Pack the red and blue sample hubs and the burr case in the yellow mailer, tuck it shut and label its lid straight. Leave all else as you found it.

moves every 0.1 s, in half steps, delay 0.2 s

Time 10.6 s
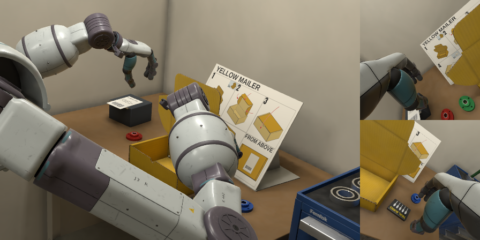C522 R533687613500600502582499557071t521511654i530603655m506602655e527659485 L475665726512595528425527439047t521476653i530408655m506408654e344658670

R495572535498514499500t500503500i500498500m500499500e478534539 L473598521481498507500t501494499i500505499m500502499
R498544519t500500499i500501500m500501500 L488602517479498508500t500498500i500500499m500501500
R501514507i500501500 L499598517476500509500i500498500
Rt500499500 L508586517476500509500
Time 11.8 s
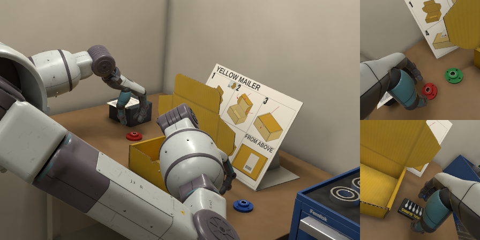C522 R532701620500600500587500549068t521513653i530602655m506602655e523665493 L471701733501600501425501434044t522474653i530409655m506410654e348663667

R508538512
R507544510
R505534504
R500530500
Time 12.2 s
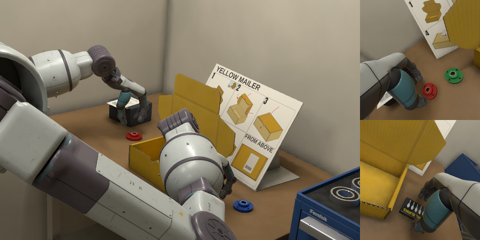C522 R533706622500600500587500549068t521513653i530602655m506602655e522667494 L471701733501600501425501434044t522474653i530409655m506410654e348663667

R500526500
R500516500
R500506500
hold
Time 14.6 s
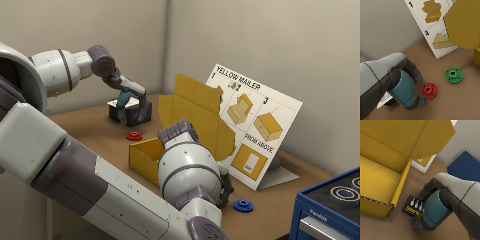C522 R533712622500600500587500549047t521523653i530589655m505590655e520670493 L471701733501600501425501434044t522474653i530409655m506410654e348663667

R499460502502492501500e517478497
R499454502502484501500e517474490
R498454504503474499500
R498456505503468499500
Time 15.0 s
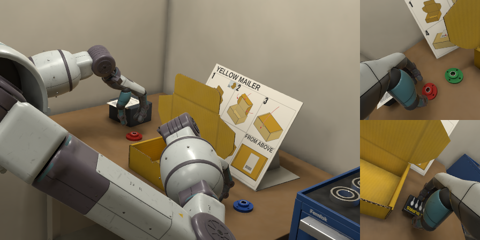C522 R533707622500600501585500553047t522523653i530590655m505590655e522667493 L471701733501600501425501434044t522474653i530409655m506410654e348664667

R496460505503464499500
R495458506503462499500
R494458508502462501500
R497458507502464501500
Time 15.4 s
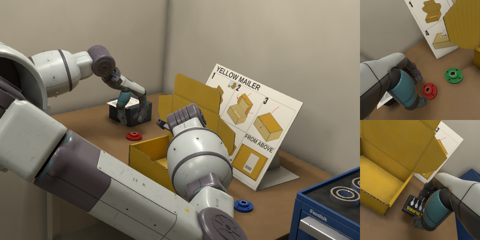C522 R532698623501600502570498571047t522523653i530590655m505590655e526662489 L471701733501600501425501434044t522474653i530409655m506410654e348663667

R491458509504464502500e519466487
R488458512504464502500
R482462516502462501500
R473470521502462501500
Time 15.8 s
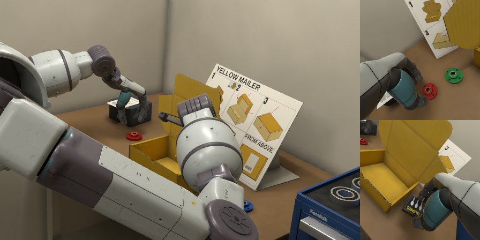C522 R530689625501600504549496587047t522523653i530590655m505590655e529656487 L471701733501600501425501434044t522474653i530409655m506410654e348663667

R466482526502464501500
R462490531502464501500
R459496537500462500500m501492498
R459500538500462500500
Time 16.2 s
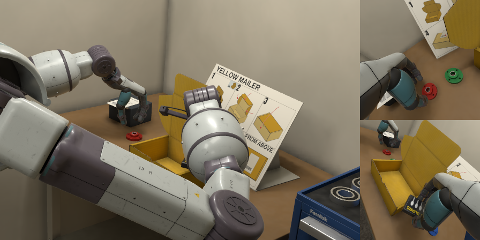C522 R524684630500600505524495597047t522523653i530590655m505590655e531651488 L471701733501600501425501434044t522474653i530409655m506410654e348663667

R459504543500464500500
R458506545500464500500
R456506550498464499500e497492560
R456506555497464501500
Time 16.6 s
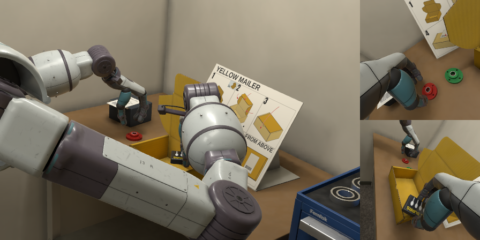C522 R515684638500600505497495600047t522522653i530589655m506590655e531651497 L471701733501600501425501434044t522474653i530409655m506410654e348663667

R457508562497464501500
R458514564496464500500
R462520566495466498500
R468524562495470498500
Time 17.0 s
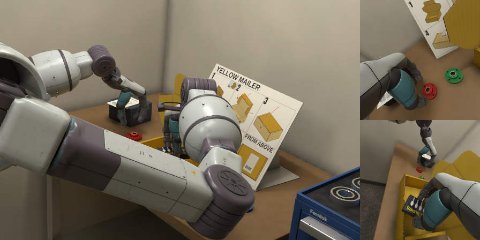C522 R506686650499600503470497595047t522522653i530589655m506590655e530650511 L471701733501600501425501434044t522474653i530409655m506410654e348664667

R480518539
R493504515500494500500
hold
hold
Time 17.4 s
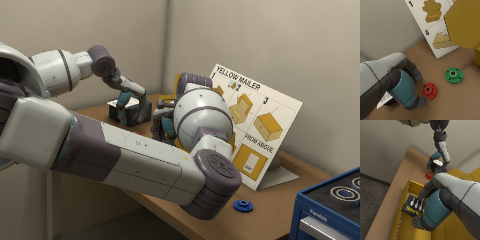C522 R500690660500600499455501589047t522522653i530589655m506590655e525649527 L471701733501600501425501434044t522474653i530409655m506410654e348664667

hold
hold
hold
R499500502
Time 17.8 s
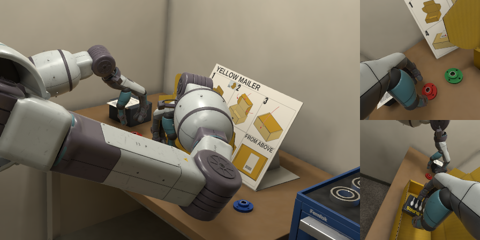C522 R501690660500600500454500589047t522522653i530589655m506590655e525649527 L471701733501600501425501434044t522474653i530409655m506410654e348664667

hold
hold
hold
R507524508500502500500
R515552515
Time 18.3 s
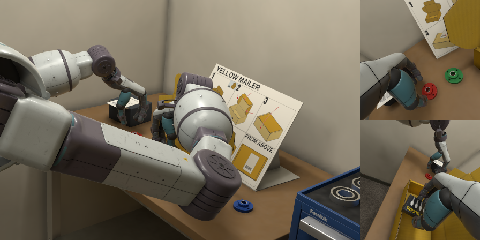C522 R500690660500600500454500589047t522522653i530589655m506590655e524649527 L471701733501600501425501434044t522474653i530409655m506410654e348664667

R516568514e485520509
R513566510e487518505
R507556508e488518503
R503546503t502518497i500489498m500492497
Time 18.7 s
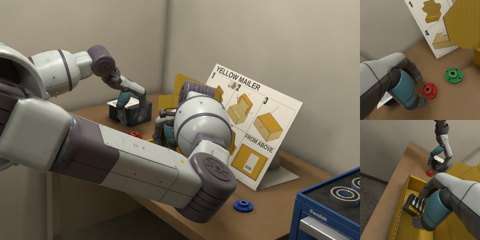C522 R503700663500600499455500589047t522522653i530589655m506590655e522653529 L471701733501600501425501434044t522474653i530409655m506410654e348663667

R504534502
R501530498t502514498i500492498m500494498
R501520498t500505500i500497500m500499500
Rt499500500i500501500m500501501
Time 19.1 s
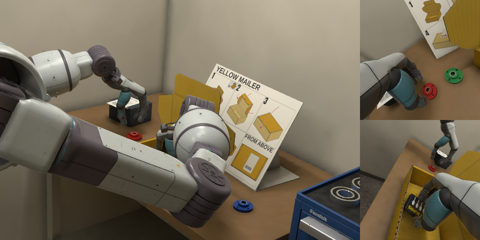C522 R504709664500600500455500589047t522522653i530589655m506589654e520656530 L471701733501600501425501434044t522474653i530409655m506410654e348663667

Rt499500500m500502501
Rt499500500i500501500
Rt499500500i500501500m500502500
Rt499498499i500504500m500504500
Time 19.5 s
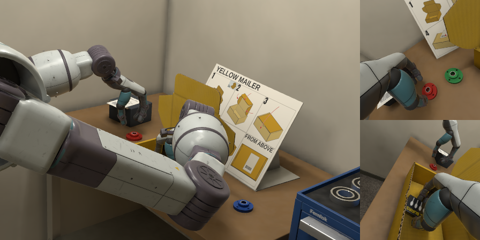C522 R504711663500600500455500589051t522520654i530590655m506591655e519657529 L471701733501600501425501434044t522474653i530409655m506410654e348663667

Rt499496499i500507500m500508500
Ri500508500m500508500
Rt500499500i500507500
Rt500502501
hold
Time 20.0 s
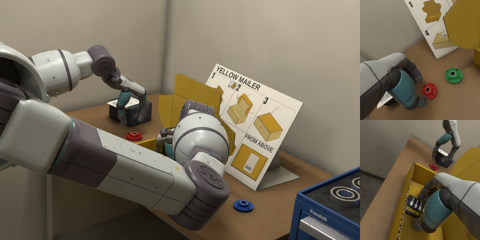C522 R504711663500600500455500589061t521516653i530597655m506598654e519657529 L471701733501600501425501434044t522474653i530409655m506410654e348663667

Rt500502500
Ri499500500m499500500
Ri499499500
R499496502 L502504501
R500474500i500498500m500499500 L513524501
R498448499 L523542502
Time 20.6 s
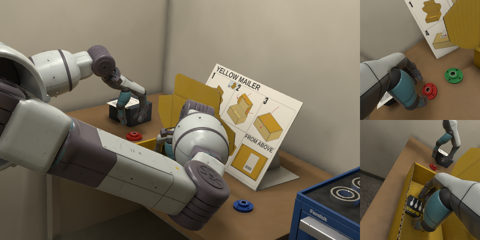C522 R504711663500600500455500589060t521519653i529599654m505599654e519657529 L471701733501600501425501434044t522474653i530409655m506410654e348664667

R492422494i501498500m501498500 L522548501e518510495
R487410485500502500500t500501500 L513540501e509508495
R498412466503510499500t500504500i500495500m500495500 L502534501
R515424447504518500500i500495500m500495500e536474435 L499530497t500498500i500502500m500502500
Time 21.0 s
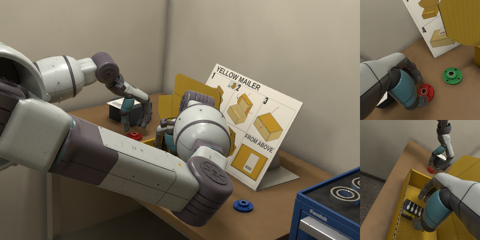C522 R503702663500600500455500589059t521519653i529598655m506598654e521654529 L474708733501600500425501434044t522474653i530409655m506410654e351665666

R537450427504526500500t500504500i500495500m500495500e536484411 L499520497t500495500i500505500m500505500
R555468417507532499500t500504500i500496500m500496500e531492396 Li500505500
R562490411504534500500t500501500i500499500m500499500 Lt500496500i500505500m500505500
R565496413504532500500t500507499i500495499m500498499 Lt500495500i500506500m500500499
